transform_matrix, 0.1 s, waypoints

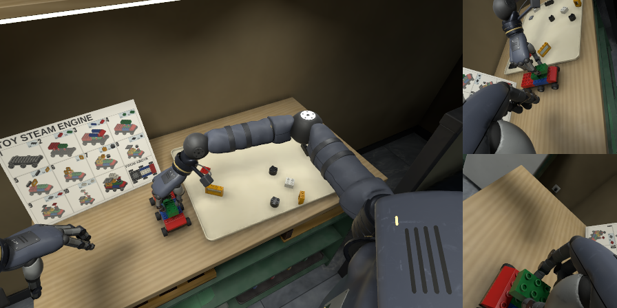R 599 -167 98, 4 -1 -100, 55 84 1, 14, tips 18 26 124, 18 66 126, 7 45 63, -10 43 56, -22 42 50. L 614 131 254, 0 0 -100, 8 100 0, 96, tips 15 12 123, 21 -106 124, 4 -106 125, -13 -107 122, -28 -104 102. Base. Camera 216 192 818, 32 -63 -71, -89 -46 2
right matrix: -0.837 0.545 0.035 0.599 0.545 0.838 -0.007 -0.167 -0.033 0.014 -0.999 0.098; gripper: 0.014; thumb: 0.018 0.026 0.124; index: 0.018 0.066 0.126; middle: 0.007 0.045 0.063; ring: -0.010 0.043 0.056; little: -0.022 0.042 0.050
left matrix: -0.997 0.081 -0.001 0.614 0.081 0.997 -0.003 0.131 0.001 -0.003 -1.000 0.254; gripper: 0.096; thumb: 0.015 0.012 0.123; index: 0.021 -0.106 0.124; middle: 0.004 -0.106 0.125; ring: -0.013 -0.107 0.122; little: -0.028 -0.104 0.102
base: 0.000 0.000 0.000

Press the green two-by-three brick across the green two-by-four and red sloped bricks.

right matrix: -0.840 0.542 0.037 0.600 0.542 0.840 -0.005 -0.168 -0.034 0.015 -0.999 0.083; gripper: 0.000; thumb: 0.020 0.055 0.114; index: 0.020 0.036 0.113; ring: -0.010 0.043 0.055; little: -0.021 0.042 0.050
left matrix: -0.997 0.081 -0.004 0.614 0.081 0.997 -0.002 0.131 0.004 -0.002 -1.000 0.254
base: 0.000 0.000 0.001
